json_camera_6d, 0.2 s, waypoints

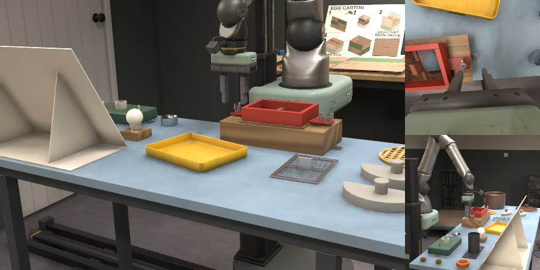R 84 -95 1373, 4 96 27, -84 -11 52, 44. Base. Camera 385, -4 -96 -28
{"arm": {"position": [0.084, -0.095, 1.373], "rotation": [-0.535, 0.253, -0.806, -0.844, -0.114, 0.525], "gripper": 0.044}, "base": [0.000, 0.000, 0.000]}

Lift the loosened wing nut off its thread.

{"arm": {"position": [0.090, -0.083, 1.355], "rotation": [-0.536, 0.253, -0.806, -0.843, -0.114, 0.525], "gripper": 0.038}, "base": [-0.001, 0.000, 0.000]}
